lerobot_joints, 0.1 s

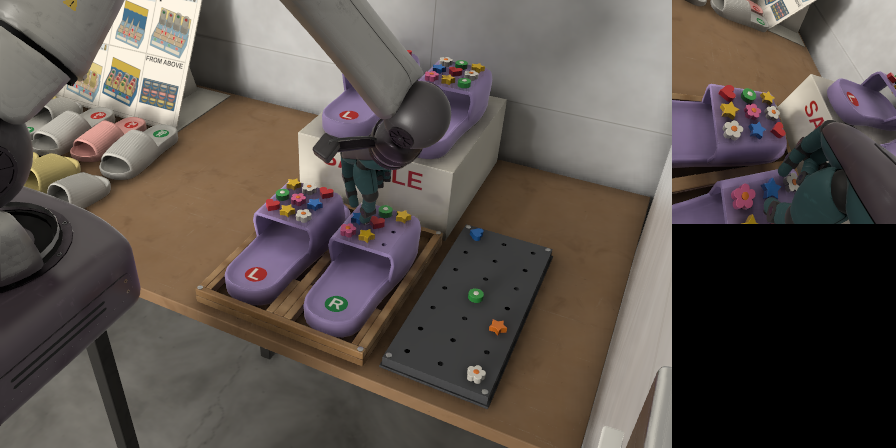R joints 15 55 -30 97 -101 -64 39, 495 -172 92, 2 2 -100, 65 76 3, 14, tips 16 27 125, 15 67 125, 6 43 74, -10 40 66, -21 39 60. Torso joints 748. Base. Camera -233 -516 656, 71 37 -59, 46 -89 0
{"j1.pos": 14.6, "j2.pos": 54.5, "j3.pos": -29.6, "j4.pos": 97.4, "j5.pos": -101.0, "j6.pos": -64.2, "j7.pos": 39.0, "grip.pos": 14, "thumb_x.pos": 15.6, "thumb_y.pos": 26.7, "thumb_z.pos": 124.5, "index_x.pos": 15.0, "index_y.pos": 67.4, "index_z.pos": 125.4, "middle_x.pos": 6.3, "middle_y.pos": 43.4, "middle_z.pos": 74.0, "ring_x.pos": -9.6, "ring_y.pos": 40.4, "ring_z.pos": 65.7, "little_x.pos": -21.3, "little_y.pos": 38.8, "little_z.pos": 59.8, "t1.pos": 747.5, "forward.pos": 0.0, "left.pos": 0.0, "turn_left.pos": 0.0}

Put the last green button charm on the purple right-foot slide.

{"j1.pos": 15.5, "j2.pos": 52.9, "j3.pos": -31.2, "j4.pos": 96.9, "j5.pos": -101.8, "j6.pos": -65.2, "j7.pos": 41.8, "grip.pos": 17, "thumb_x.pos": 14.6, "thumb_y.pos": 24.7, "thumb_z.pos": 124.5, "index_x.pos": 15.0, "index_y.pos": 68.4, "index_z.pos": 125.4, "middle_x.pos": 6.2, "middle_y.pos": 43.8, "middle_z.pos": 73.5, "ring_x.pos": -9.7, "ring_y.pos": 40.4, "ring_z.pos": 65.5, "little_x.pos": -20.8, "little_y.pos": 38.9, "little_z.pos": 59.5, "t1.pos": 747.5, "forward.pos": 0.1, "left.pos": 0.2, "turn_left.pos": 0.0}
